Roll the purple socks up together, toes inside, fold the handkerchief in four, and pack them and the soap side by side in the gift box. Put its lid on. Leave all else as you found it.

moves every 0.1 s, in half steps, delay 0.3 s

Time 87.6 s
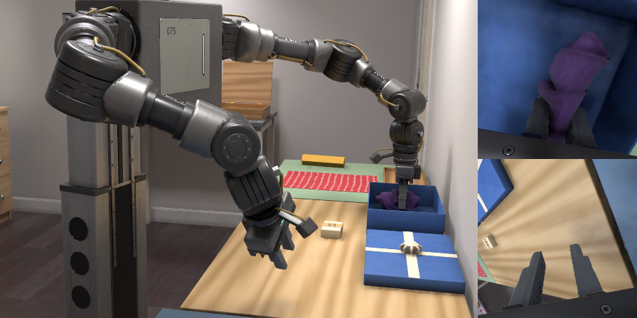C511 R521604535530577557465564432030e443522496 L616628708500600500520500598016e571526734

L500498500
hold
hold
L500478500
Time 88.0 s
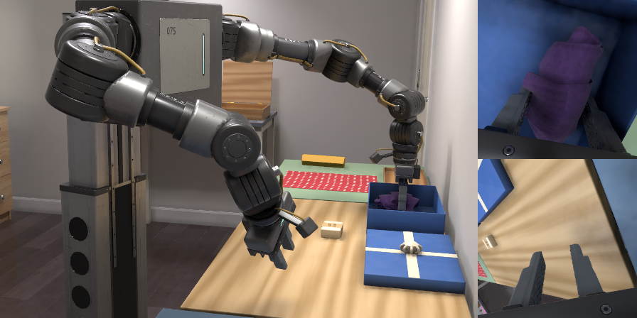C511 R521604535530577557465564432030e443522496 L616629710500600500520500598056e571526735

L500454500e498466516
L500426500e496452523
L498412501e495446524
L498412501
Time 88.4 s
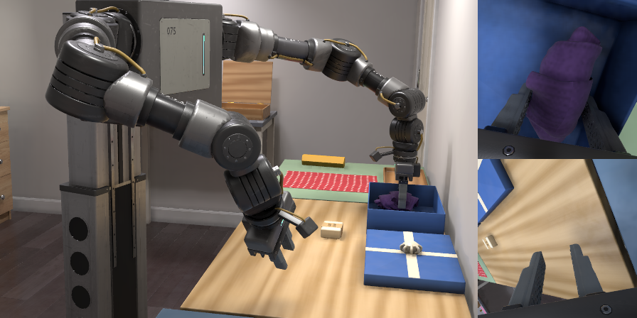C511 R521604535529577557465564432030e443522496 L616626710500600500520500598056e571525736

L498426501500500500503
L497454499500504500500
L498478496498512501504
L493494492501526502500
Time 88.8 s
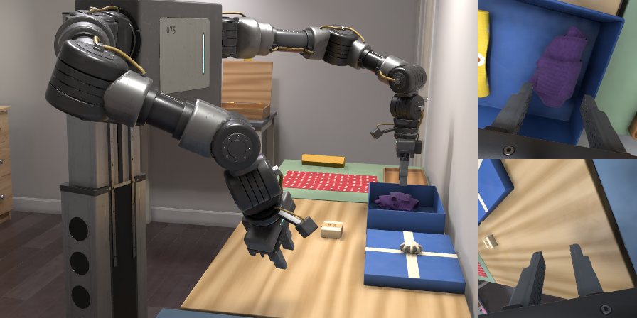C511 R520604535530577557465564432030e443522496 L616609710500600500520500598056e570515741

L489496489500542500504
L482496483500558500500
L479496480500572500505
L475496476500584500500e501484497
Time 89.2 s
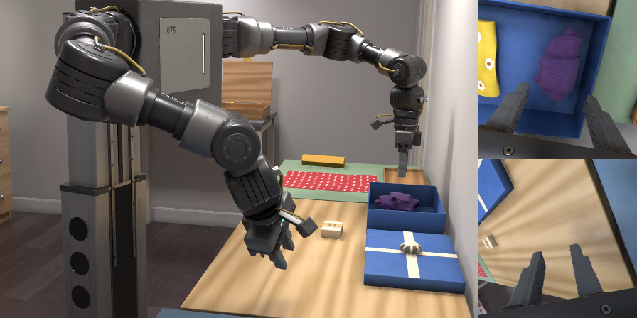C511 R521604536529577557465564432030e443522496 L615604709500600500532500595067e570512742

L472496473500594500504e503478497
L466496469500602500500
L465496467500608500504
L460498467500612500500
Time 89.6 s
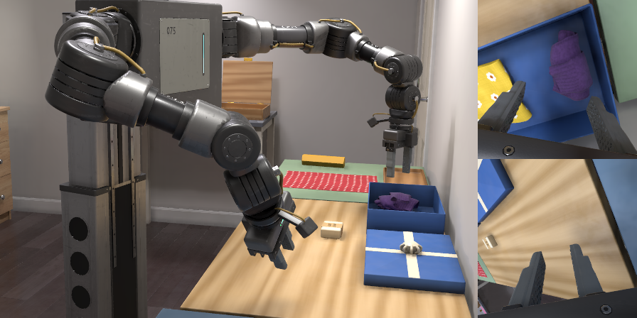C511 R521604536529577557465564432030e443522496 L610604705500600500576500565076e569510742

L459498463500616500504e505484485
L457498459500616500500e506482482
L457498457500616500504e507482480
L455498458500614500500e507486480
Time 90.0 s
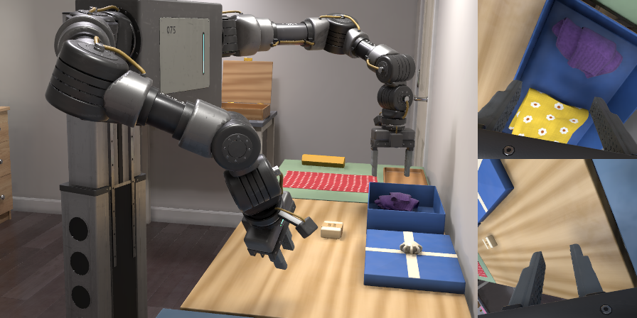C511 R521604535530577557465564432030e443522496 L603603698500600500600500493084e570506741

L454498456499610498505e507486475
L452498457500602500500
L451498455500594500504e508504477
L453498454500582500500e509508479
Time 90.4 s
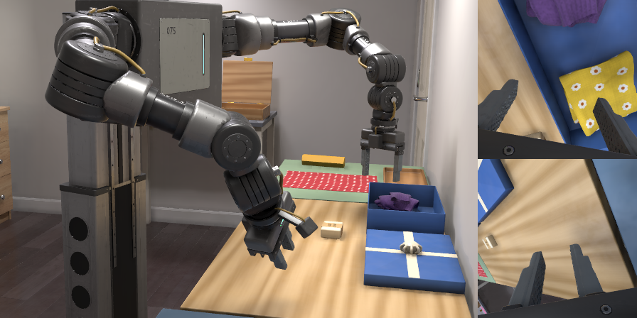C511 R521604535530577557465564432030e443522496 L594603689500600500564500423093e571503737

L452500457500570500504
L453500459500556500500
L454500456500542500500
L454502456500526500500
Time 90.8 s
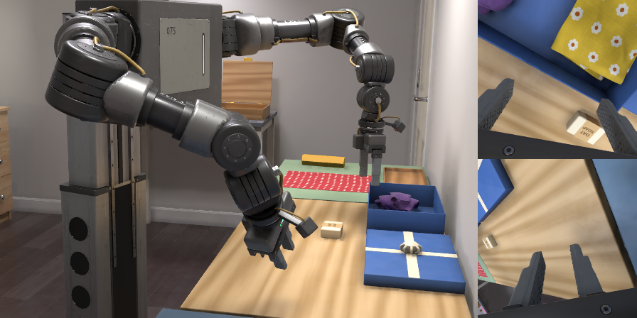C511 R521604535530577557465564432030e442522496 L585602680501600500505500400101e573503732

L451504455
L447514450498502501500
L441524444498500501503e510514435
L440532443
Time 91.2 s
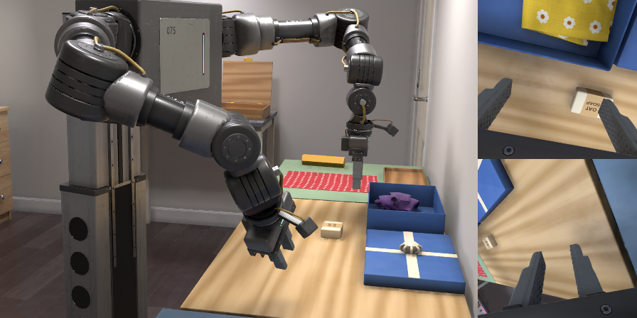C511 R521604535530577557465564432030e443522496 L575603671501600500478500402101e575503724

L444532447
L455526458
L469518472
L483510485
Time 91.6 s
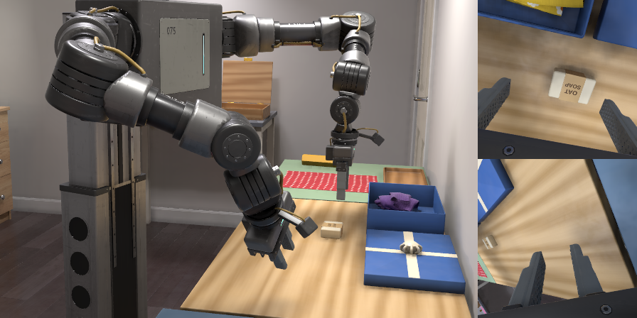C511 R521604535529577557465564432030e443522496 L564608659501600499478499402104e577506712

hold
hold
hold
L501534502503502501500
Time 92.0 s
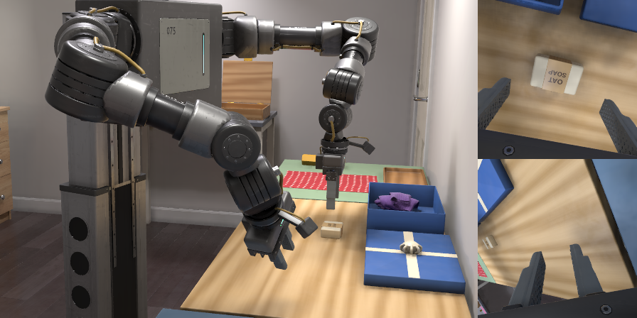C511 R521604535530577557465564432030e443522496 L558611654500600499478499402104e578510702

L501568502503504501500
L502586504
L503578503
L503556501
L500530500
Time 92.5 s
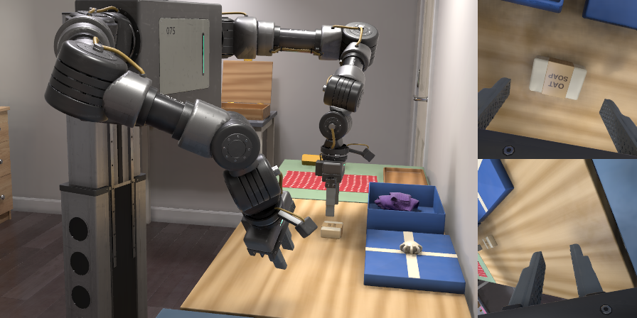C511 R520604535530577557465564432030e443522496 L558618654500600500477500403104e578515701

L500510500
hold
L500500500
L500500500500500500461
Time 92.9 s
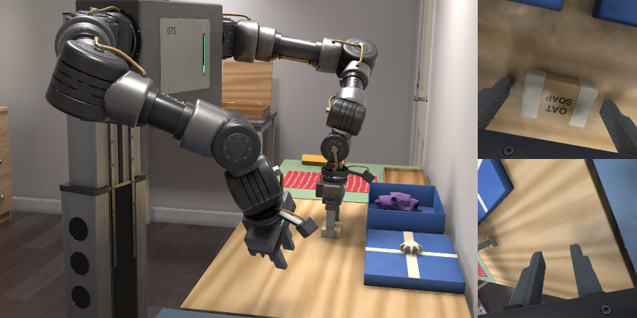C511 R521604535529577557465564432030e443522496 L559630654500600500477500403104e577524700

L500498500
hold
hold
hold
hold
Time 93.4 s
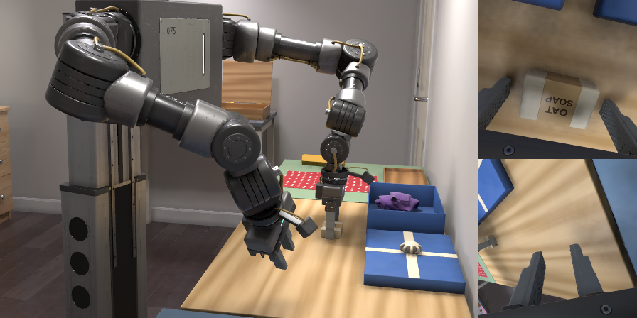C511 R521604535530577557465564432030e443522496 L559630654500600500476500403103e577525700

hold
hold
L500476500e504476498
L500450500
L501428502
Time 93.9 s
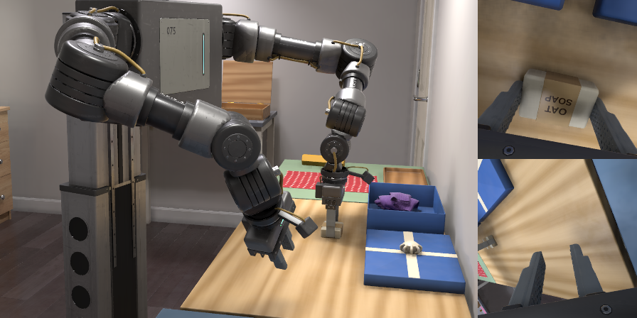C511 R521604535530577557465564432030e443522496 L559630654500600500476500403074e577525700

L505420507
L524418516
L544426529
L559450539501494502500
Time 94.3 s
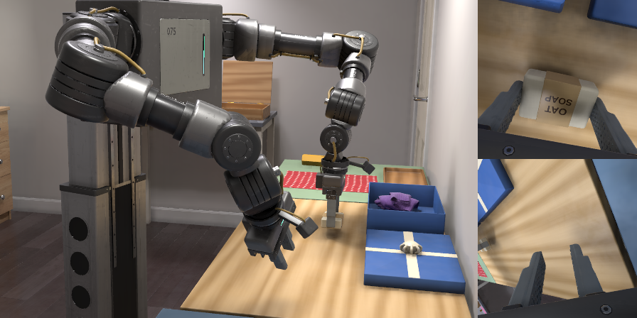C511 R521604535529577557465564432030e442522496 L559622654500600500476500403074e578518701

L566476546500484500500e495474556
L578494554500460500500
L590498561500434500500
L599500568500410500500
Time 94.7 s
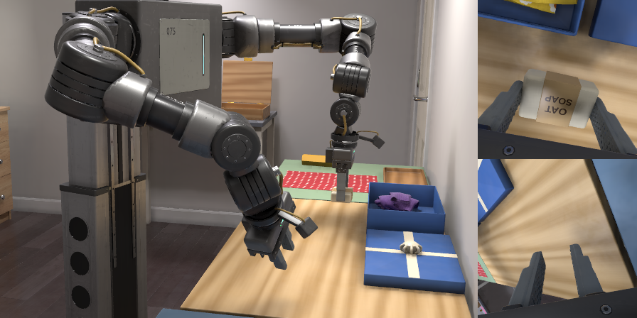C511 R520604535530577557465564432030e442522496 L566607660500600500478500403074e578507711

L604500570501396497500
L602500570501388497500e490508545
L599500568500388500500e492506529
L590498561500394500500
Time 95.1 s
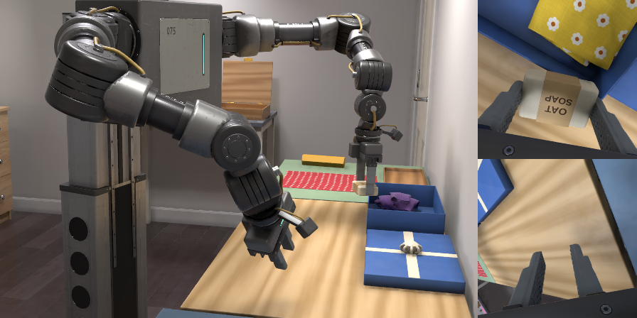C511 R521604535530577557465564432030e442522496 L584606672499600500520500402074e576506724

L577498551501406497500
L555502538501430497500
L536500524500452500500
L517498510500476500500
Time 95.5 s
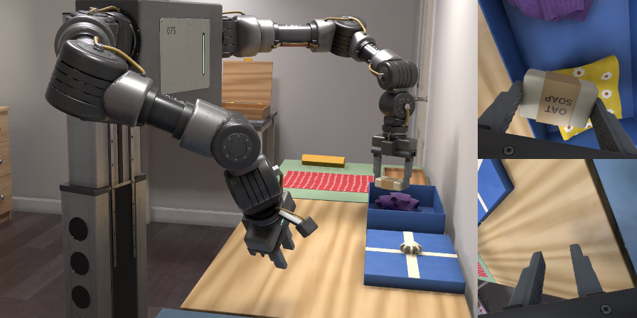C511 R521604535530577557465564432030e443522496 L604606686499600499583501445074e574508731

hold
L500500500
L500500500
hold
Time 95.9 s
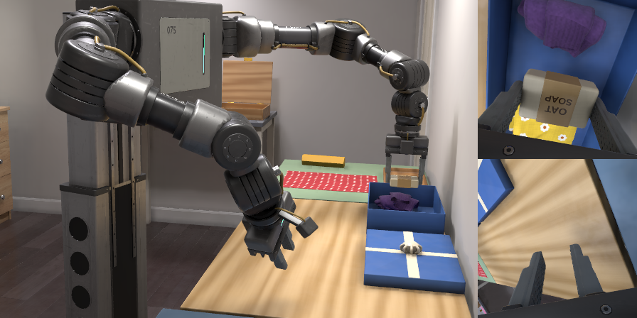C511 R521604536529577557465564432030e443522496 L612607692499600500598500480074e574510731

L500512500
L500536500
L500562500
L501584502
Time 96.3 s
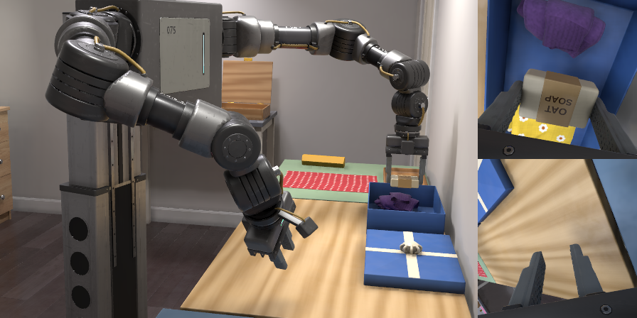C511 R521604535530577557465564432030e443522496 L612607692500600500598500480074e574510731

L501586502
L498570501
L498544501
L497524499
